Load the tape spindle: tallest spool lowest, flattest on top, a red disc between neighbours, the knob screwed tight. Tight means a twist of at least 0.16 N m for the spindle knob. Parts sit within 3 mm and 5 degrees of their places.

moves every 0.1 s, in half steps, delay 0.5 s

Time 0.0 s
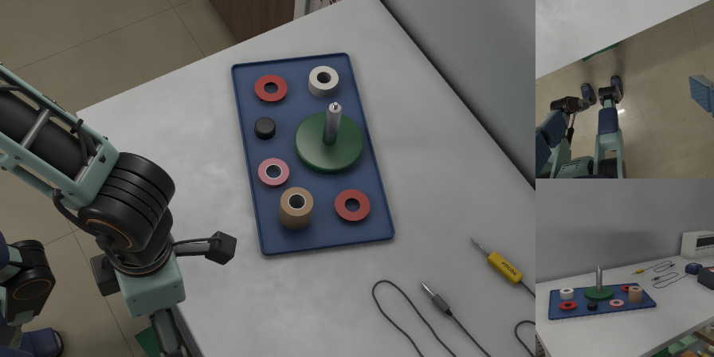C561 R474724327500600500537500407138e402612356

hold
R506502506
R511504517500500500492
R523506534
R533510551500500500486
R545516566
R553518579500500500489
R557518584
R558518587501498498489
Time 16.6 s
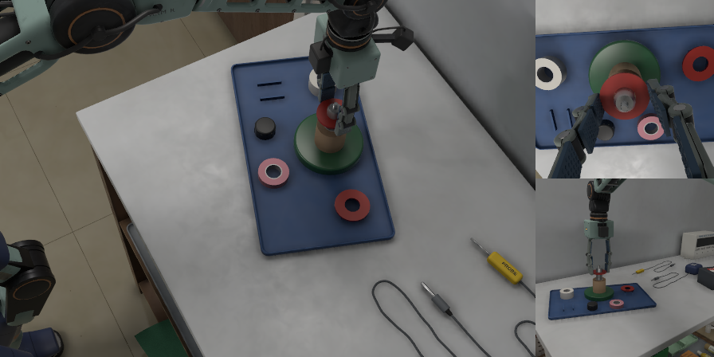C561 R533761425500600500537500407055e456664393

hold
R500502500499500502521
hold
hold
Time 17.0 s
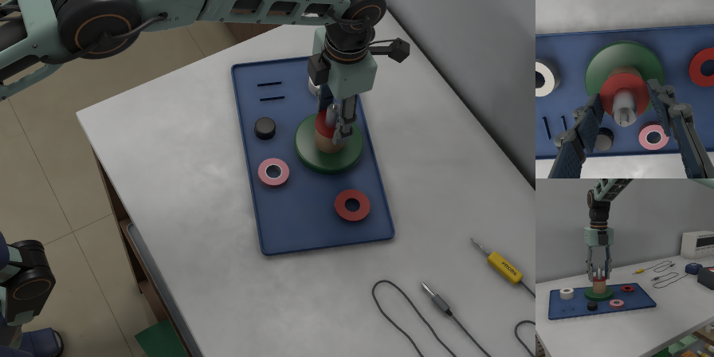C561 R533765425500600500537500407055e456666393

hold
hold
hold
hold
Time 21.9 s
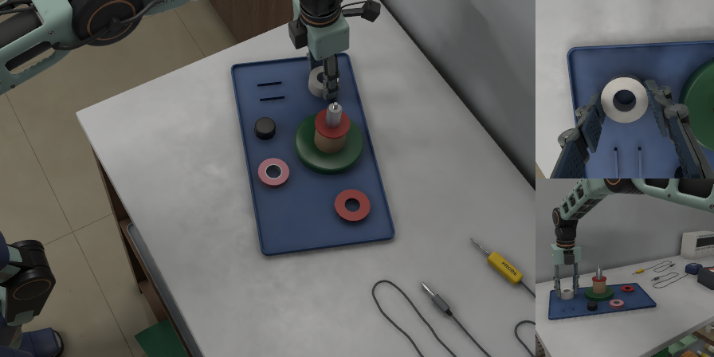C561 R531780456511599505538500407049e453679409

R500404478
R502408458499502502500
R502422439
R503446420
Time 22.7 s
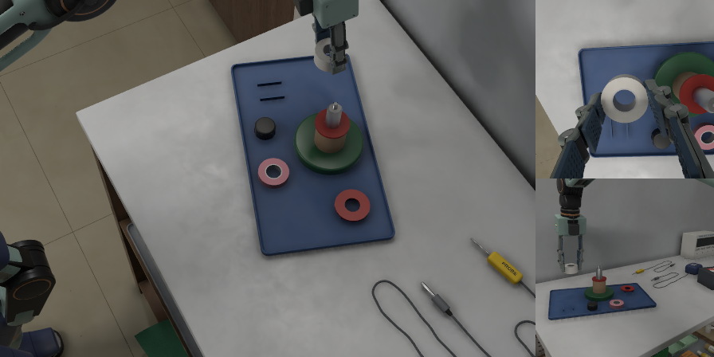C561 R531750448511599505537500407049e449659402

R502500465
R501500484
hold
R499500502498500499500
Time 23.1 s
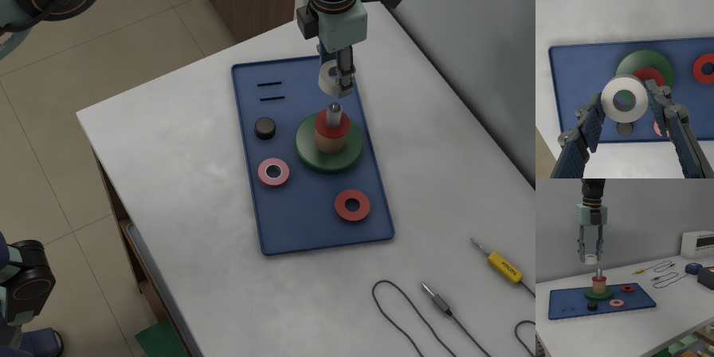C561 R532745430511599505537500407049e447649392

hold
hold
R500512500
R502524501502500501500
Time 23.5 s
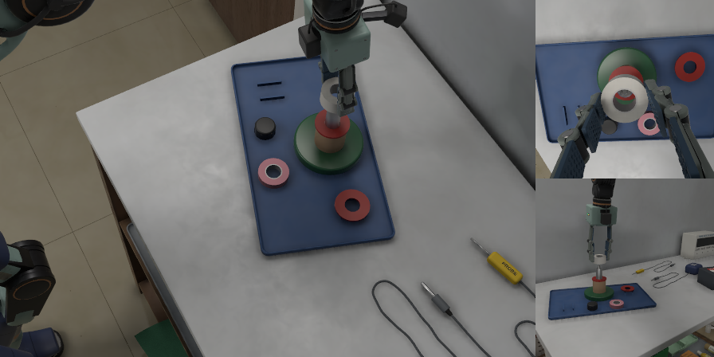C561 R533745425511599505537500407049e447648390

R502530501
R503528499
R500532500
R500536500
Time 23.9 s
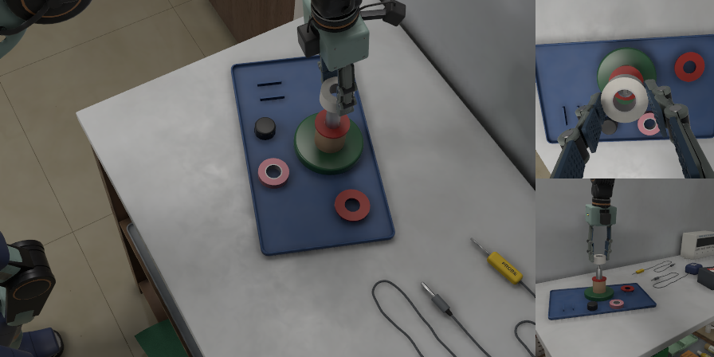C561 R532746425512599504537499407049e447648390

R500540500
R500542500
R500532500
R500520500
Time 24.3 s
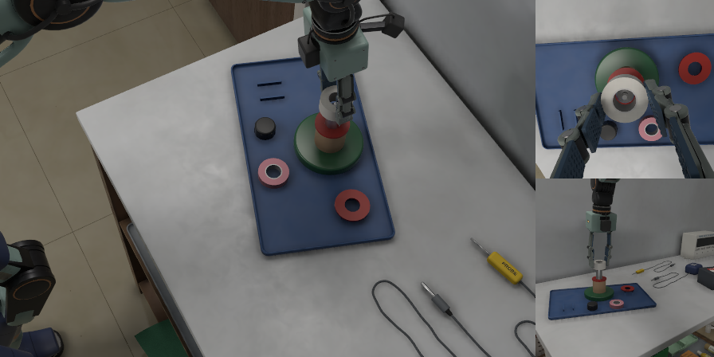C561 R533753425511599505537500407049e449651390

R500508500
hold
hold
R498504499500500500520
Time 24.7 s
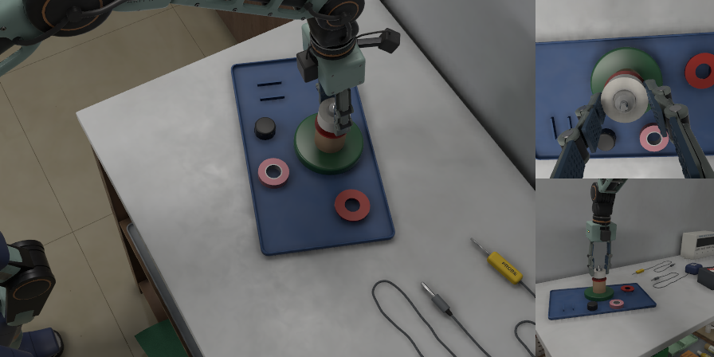C561 R533761425511599505537500407049e451654391

hold
R500502500
hold
hold
hold
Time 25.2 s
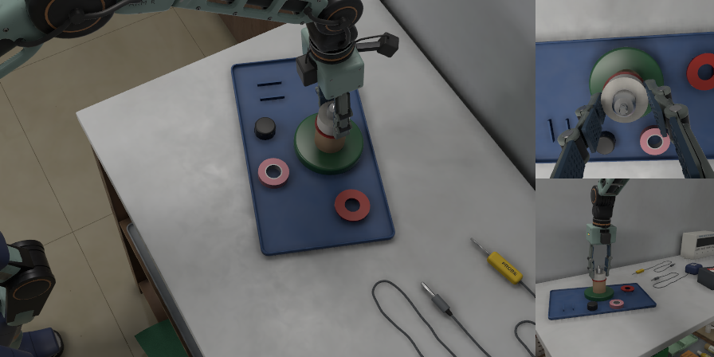C561 R533762425511599505537500407050e451654391

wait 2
R500486500499500502500
R500470500499500502503
R500446500499500502500
R501432491498500503505
R511434462498500506500
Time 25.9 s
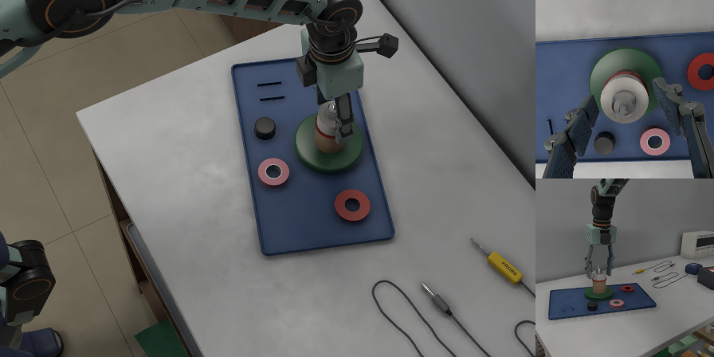C561 R533762425511599505537500407069e451654391

R519456431497500508500
R526500414497500508500
R526544418498500506503
R522576431498500506500
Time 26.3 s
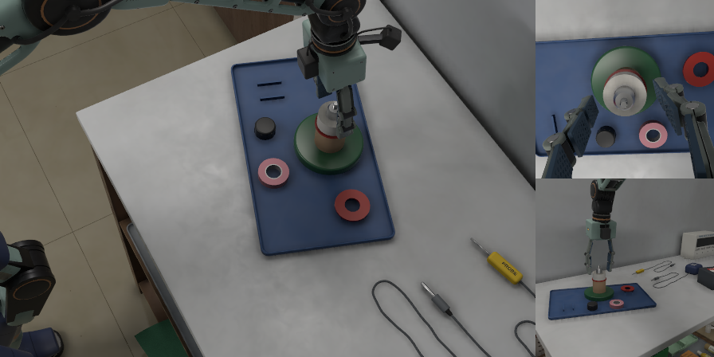C561 R533753425510599504537500407074e449651391

R517586442497500505500
R514582454497500505500
R511570462498500503500
R509552472499500502500
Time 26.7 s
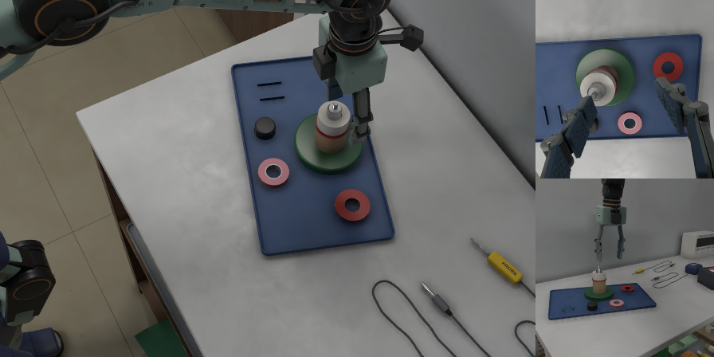C561 R538750408505600502537500407077e454654383

R505532482499500502503
R503514492498500499503
R501504498498500499503
hold
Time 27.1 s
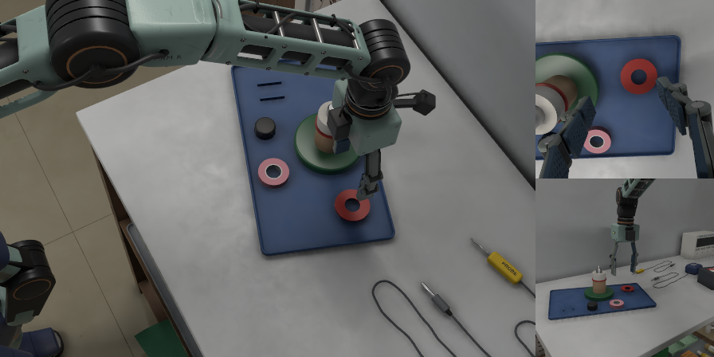C561 R541766398500600501537500407077e460666379

hold
hold
hold
R500508500500500500496
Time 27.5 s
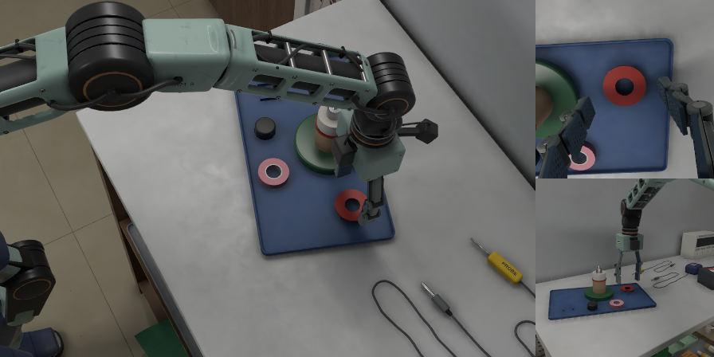C561 R542772395500600500537500407080e462669379

R500518500500500500492
R500528500
R503532499501500498500
R503528499
R500522500
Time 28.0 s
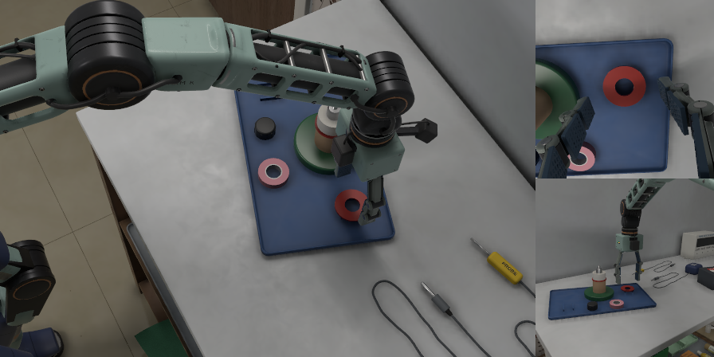C561 R542772395500600500537500407079e462670379

hold
R500502500
hold
R500500500500500500472
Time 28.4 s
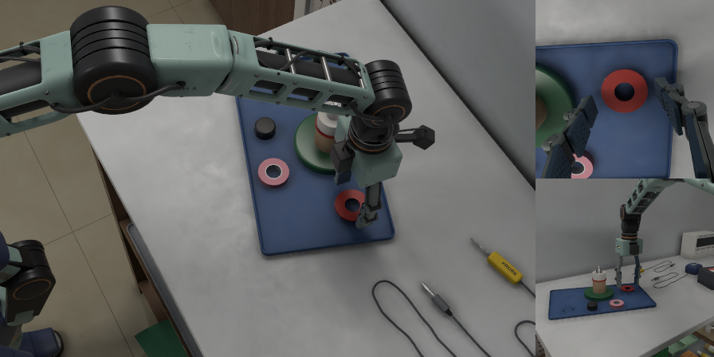C561 R542779395500600500537500407072e463673379

hold
R500502500
hold
hold
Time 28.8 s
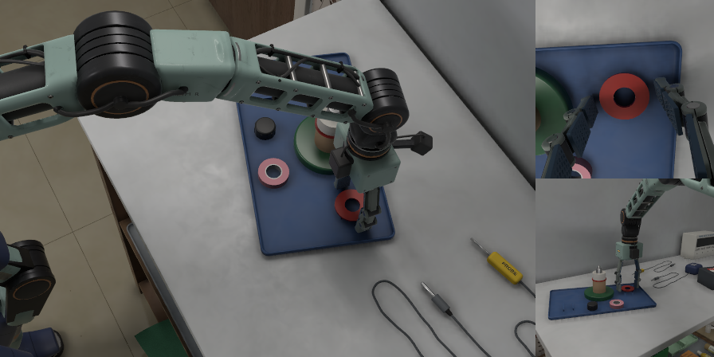C561 R542780395500600500537500407072e463673379

hold
hold
hold
R500488500
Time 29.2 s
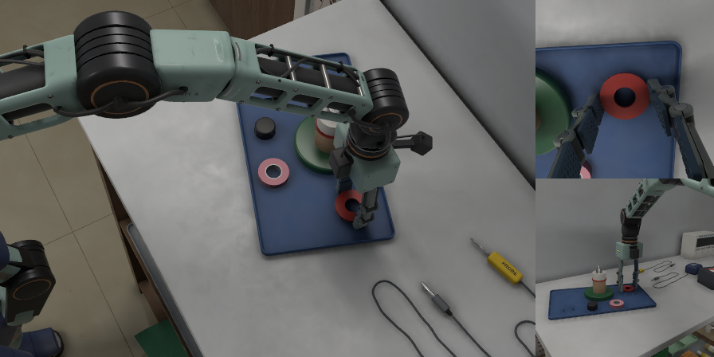C561 R542780395500600500537500407055e463674379

R500470500
R500444500
R499428502
R499410504
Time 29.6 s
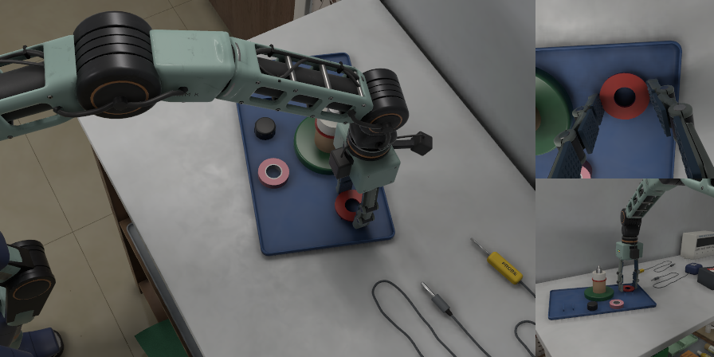C561 R542780395500600500537500407055e463674379

R496402509
R491406532
R483424558
R477454581
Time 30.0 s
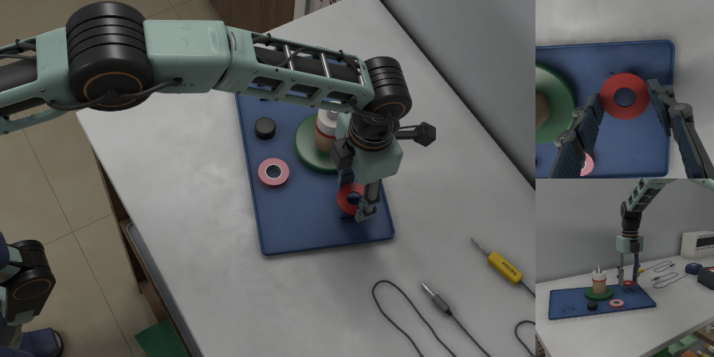C561 R542769395501600500537500407055e461667378

R474482593501500503500
R474500589
R479506575
R485504555
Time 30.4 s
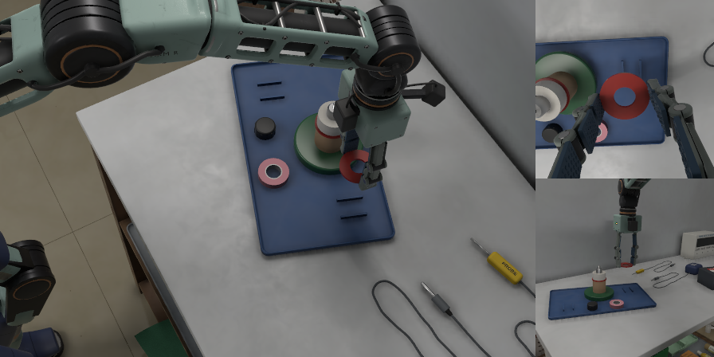C561 R539748404501600500537500407055e456658381

R489504534
R494502516
R499500504
hold
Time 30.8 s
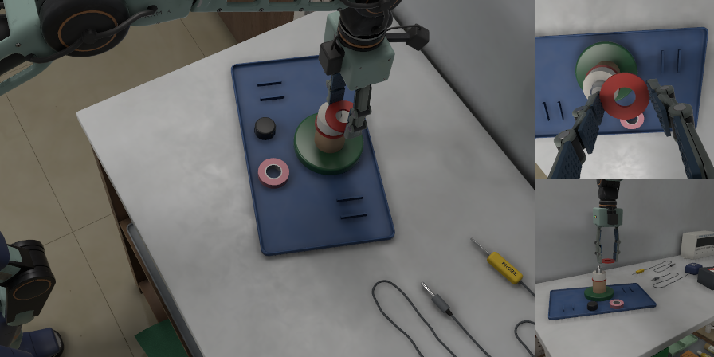C561 R534748421500600500537500407055e454659390

hold
R500510500
R500522500498500499500
R501528498
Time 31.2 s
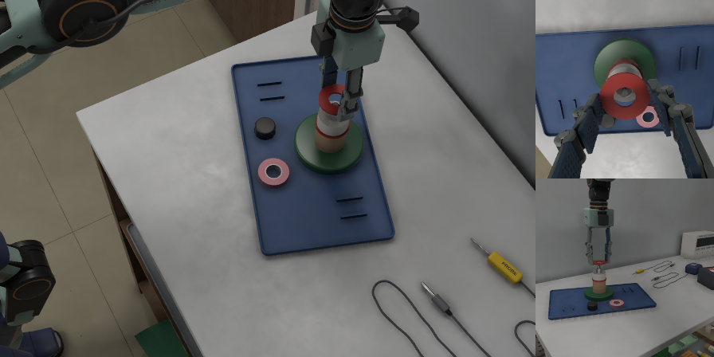C561 R533748425500600500537500407055e454659392

R500526500
R500526500
R500524500
R500520500
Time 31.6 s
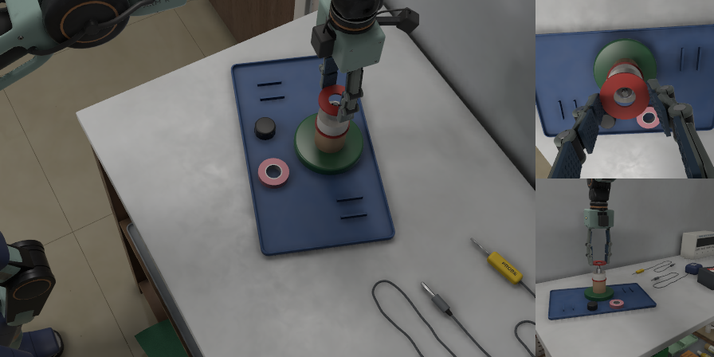C561 R533750425500600500537500407055e454660393

R501514498
R500508500
hold
hold
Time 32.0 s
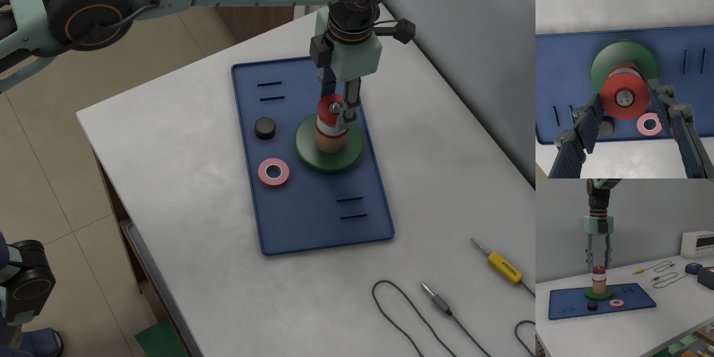C561 R533756425500600500537500407055e455662393

R500502500500500500521
hold
hold
hold
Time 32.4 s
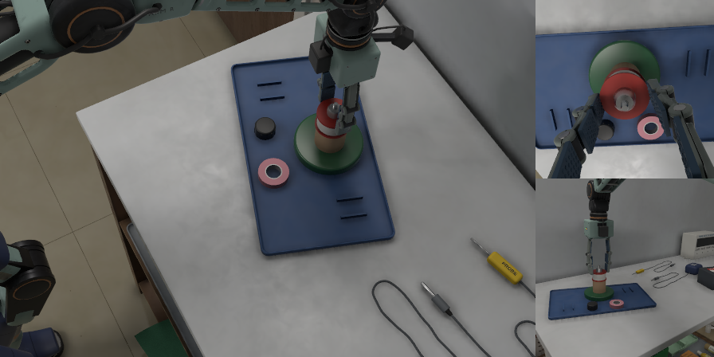C561 R533758425500600500537500407055e455663393

hold
hold
hold
hold
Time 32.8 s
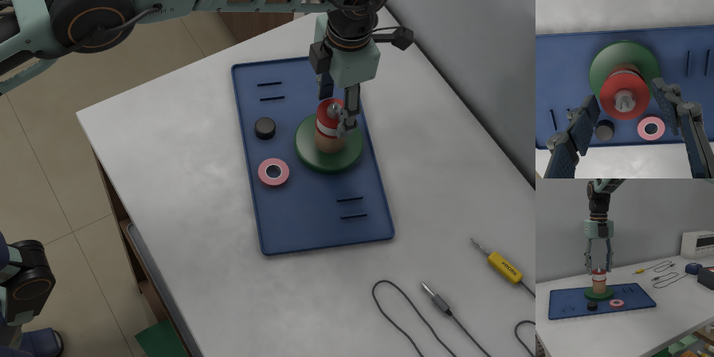C561 R533758425500600500537500407076e455663393

R500488500
R497478498
R483472489
R468478479
R455508470
R442542464
R436562459499502502500
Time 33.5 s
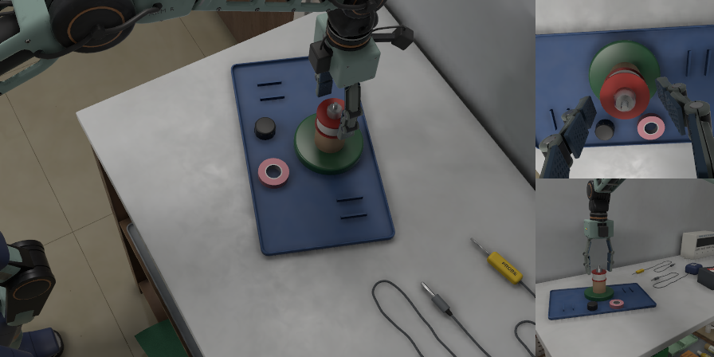C561 R533756425500600500537500407076e454661393

R442558461500502500497
R448552466
R457542471
R469530482
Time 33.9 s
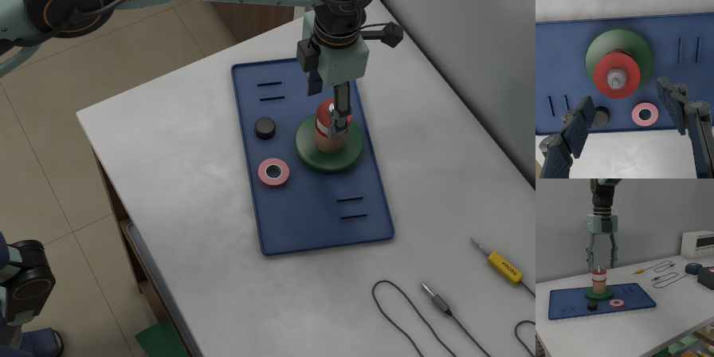C561 R525756420500600500537500407076e449650389

R479520488
R492510494499500502500
hold
R500500500
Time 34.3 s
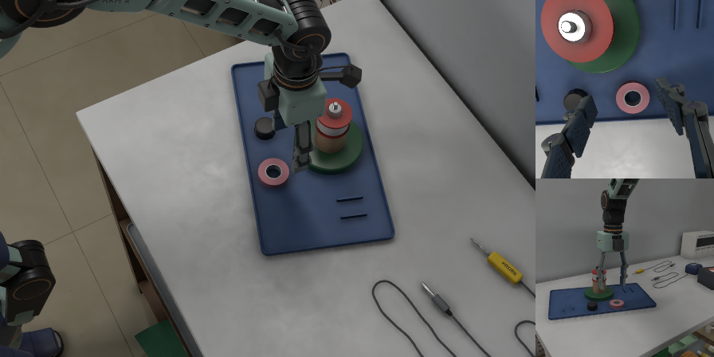C561 R512769411501600500537500407073e446645387

hold
R500500500500500500497
R500510500
R500520500500500500493
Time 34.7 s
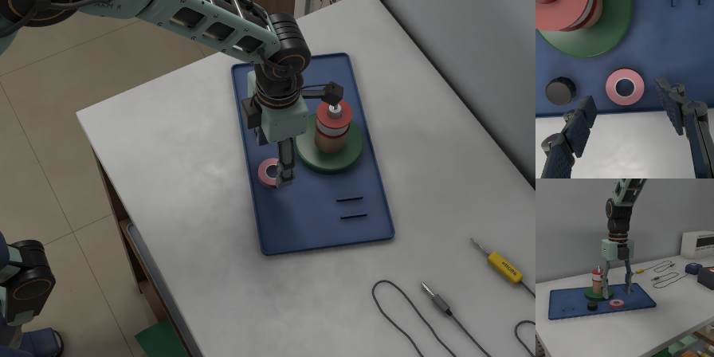C561 R509772410500600500537500407073e446645387

R500528500
R500532500500498500500
R500530500
R502522501
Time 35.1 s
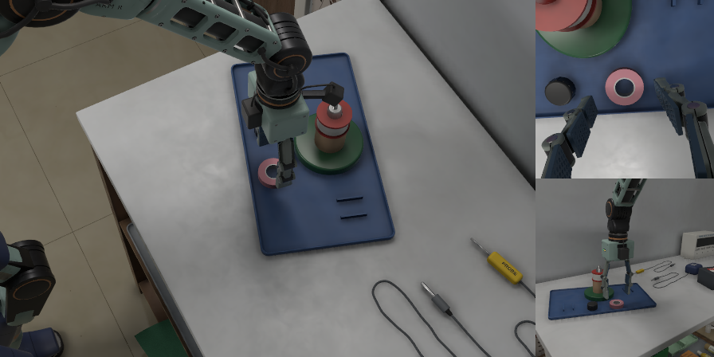C561 R509772410500600500537500407070e446645387

R500510500
R498504499
hold
R500500500500500500476
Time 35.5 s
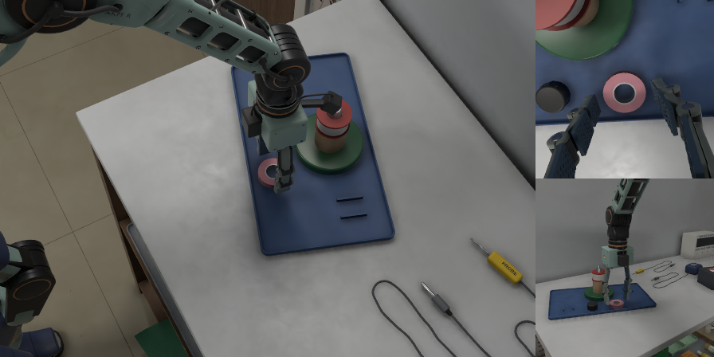C561 R509779410500600500537500407066e449649387

hold
hold
hold
hold
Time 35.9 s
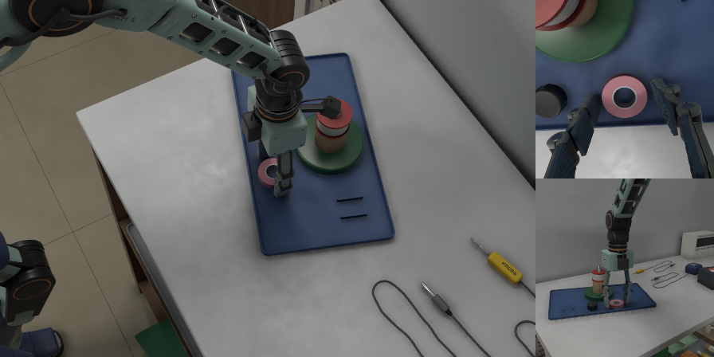C561 R509780410500600500537500407066e449649388

R500502500
hold
hold
R500488500
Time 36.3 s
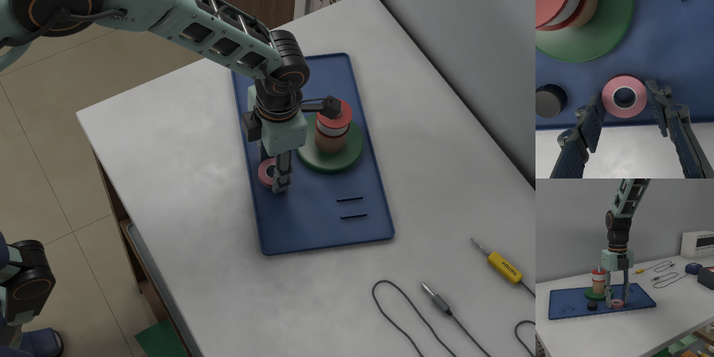C561 R509780410500600500537500407050e449649388

R500474500
R500450500
R500434500
R502416501
R507406504
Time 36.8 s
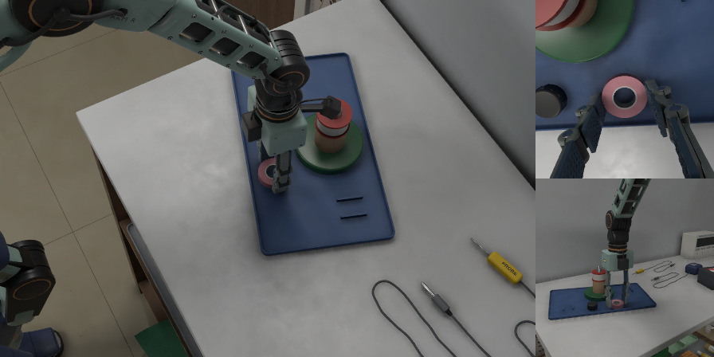C561 R509780410500600500537500407049e449649388

R523406516
R542418528501500503500
R563444539
R576470548
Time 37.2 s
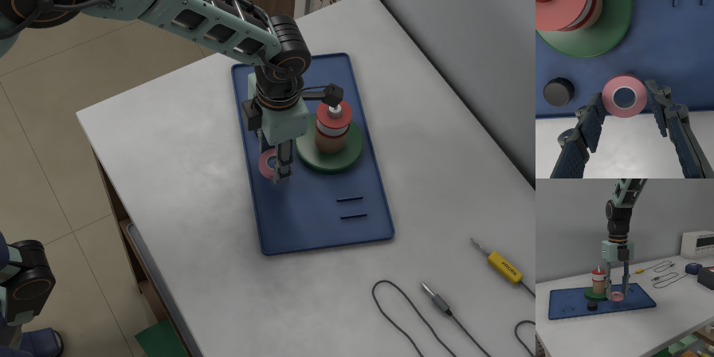C561 R509769410500600500537500407049e444641386

R573492549
R562500541
R546502528
R529502517
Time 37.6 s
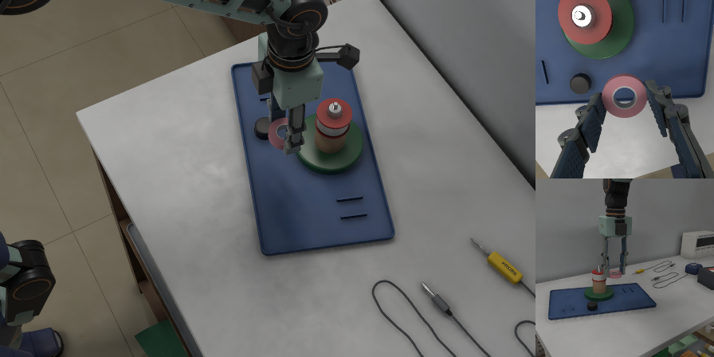C561 R516749414500600500537500407049e444642386

R513502509
hold
hold
hold
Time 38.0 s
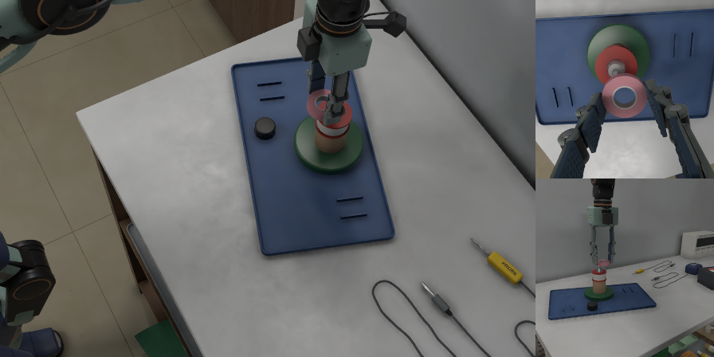C561 R530746423499600500537500407049e452657392

R502512501
R501522503499500497500
R501528503
R500524500
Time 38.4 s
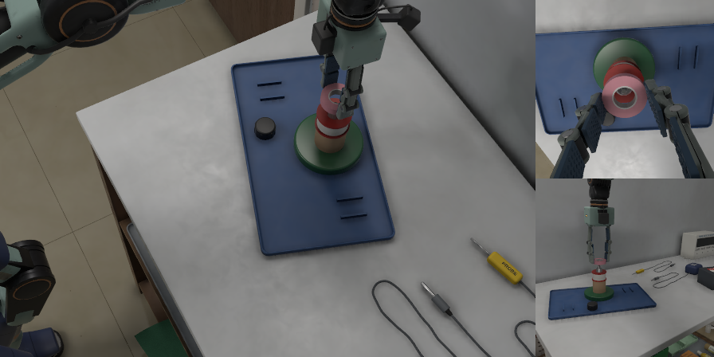C561 R533747425499600500537500407049e453659392

R501522498
R501518498
R500516500
R500514500
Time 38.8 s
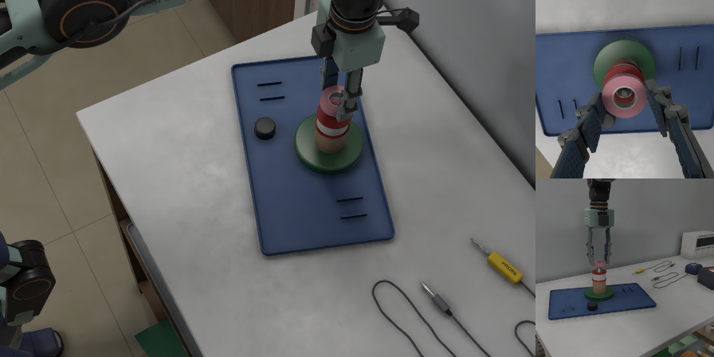C561 R533750425500600500537500407049e453659393

hold
R500504500
R500504500500500500490
hold
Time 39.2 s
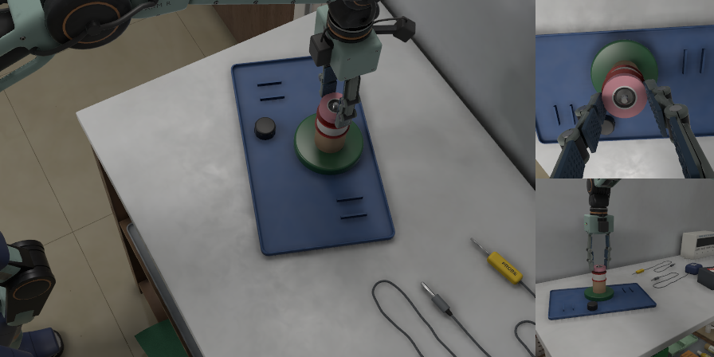C561 R533754425500600500537500407049e454661393

hold
hold
hold
R500500500
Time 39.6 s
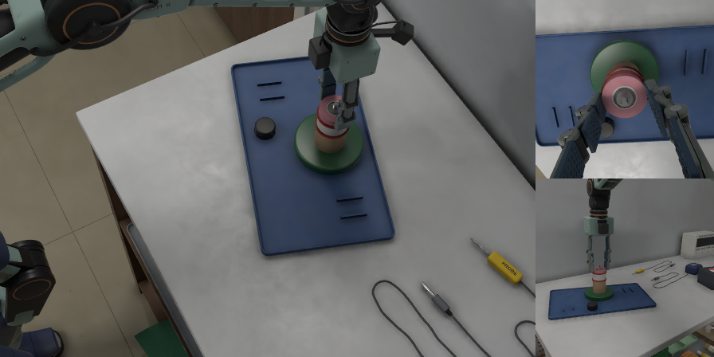C561 R533755425501600500537500407049e454661393

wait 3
R500502500500500500521
hold
R500502500
hold
hold
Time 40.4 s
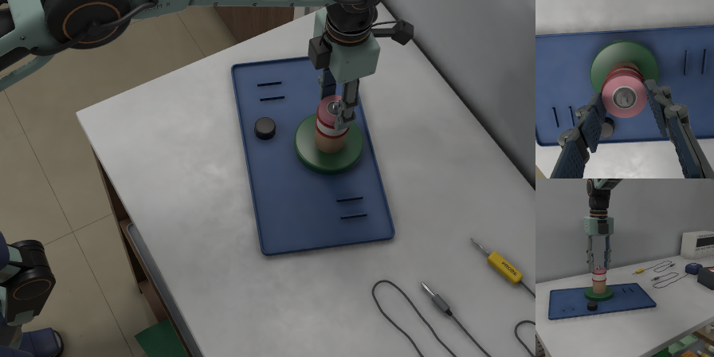C561 R533755425501600500537500407049e454661393

hold
R500488500
R497474501501500503497
R479462506
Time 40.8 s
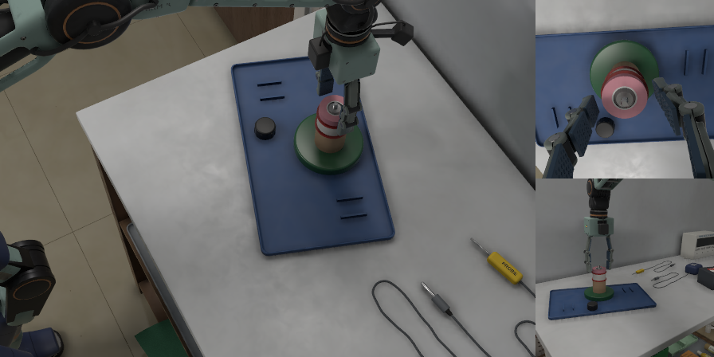C561 R533756425501600500537500407070e454661393

R457462510500500500494
R431486517
R417520519
R423556518
